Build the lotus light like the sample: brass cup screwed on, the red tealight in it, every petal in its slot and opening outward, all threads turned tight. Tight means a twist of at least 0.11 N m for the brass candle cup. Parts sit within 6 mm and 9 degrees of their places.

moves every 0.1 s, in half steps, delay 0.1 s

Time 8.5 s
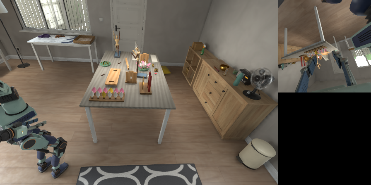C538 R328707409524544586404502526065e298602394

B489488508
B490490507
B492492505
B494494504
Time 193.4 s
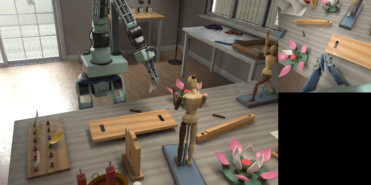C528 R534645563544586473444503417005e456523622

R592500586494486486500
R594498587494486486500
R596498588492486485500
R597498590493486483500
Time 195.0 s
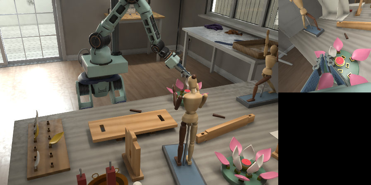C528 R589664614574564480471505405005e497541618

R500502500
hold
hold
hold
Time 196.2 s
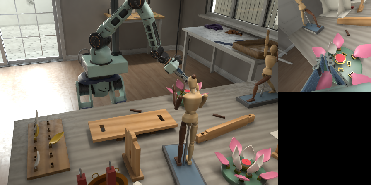C528 R588672614575564482472505404005e503547614

hold
hold
hold
R500502500500500500524
hold
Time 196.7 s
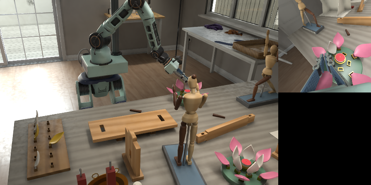C528 R589672614575564482472505404005e503547614

hold
hold
hold
hold
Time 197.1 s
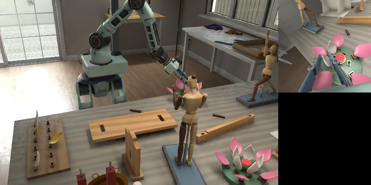C528 R588673614575564482472505404030e503547614

R500492500
R500478500
R498456499
R498430499
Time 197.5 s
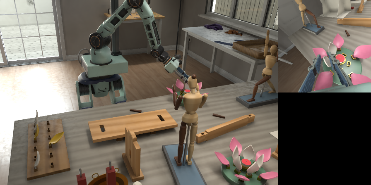C528 R588669614575564482472505404030e502546615

R483424484502502505500
R456438456503506511500
R432460432505510516500
R418486420507512520500
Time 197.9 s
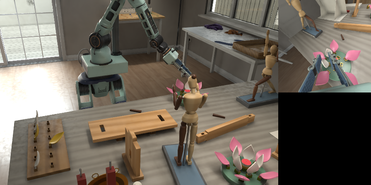C528 R582655608571568481469505405030e487534620

R414500415508514523500
R410504413508514523500
R412502414508512523500
R410502413510514524500
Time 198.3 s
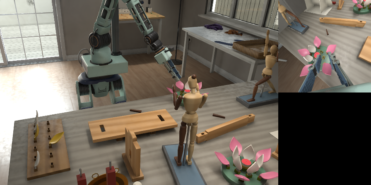C528 R563654589556580479459505409030e474528620

R412502414511514522500
R410502413509512521500
R409502412509512521500
R411502416508514518500
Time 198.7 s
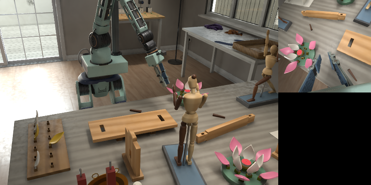C528 R543654570541589481450505414030e467526618

R412504414508514515500
R409504412509514514500
R411502416505514512500
R411500416504514509500
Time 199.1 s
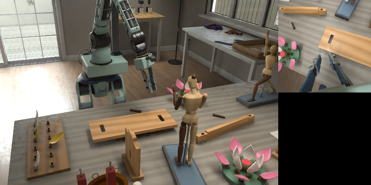C528 R523654551529594484441505420030e464527613

R411500416503514506500
R411502416502514505500
R411502416500512504500
R411500416497514501500
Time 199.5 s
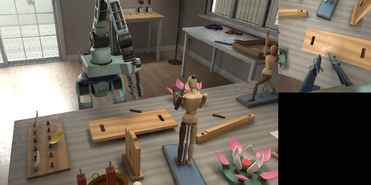C528 R504655533523596484433504426030e461529605

R411500416496514498500
R411500416495514497500
R409500415493514496500e477516463
R412500419491514495500
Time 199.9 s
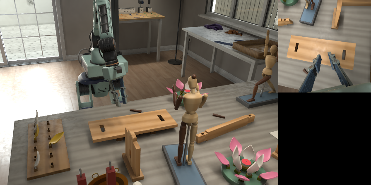C528 R484655514523595480425504434030e455532596

R412500419489514494500
R409500415486514492500
R413500417484514491500
R410500418482514491500
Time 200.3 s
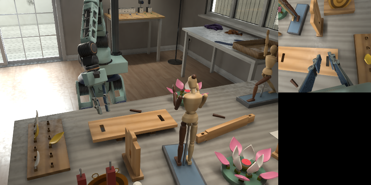C528 R464655495525592469419503441030e448537588

R410500418482512491500
R410498418480514491500
R409498415480514491500
R411498416480514491500
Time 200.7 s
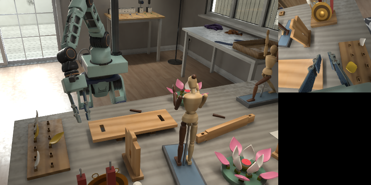C528 R445655477528585455414501450030e434543580

R412500419478514490500
R410500418478514490500
R409500415480514491500
R414500415479514493500
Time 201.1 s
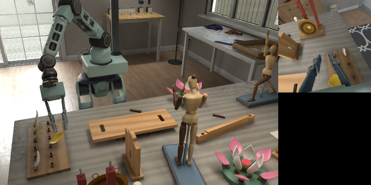C528 R424655458528575440409501459030e419553574

R421512423479514493500
R435532440482510495500e451570476
R458540459488506498500
R484536480494504499500
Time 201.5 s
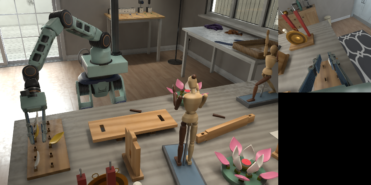C528 R408659443526566429406500466030e408568568

R498524495
R503512499
hold
R503502499
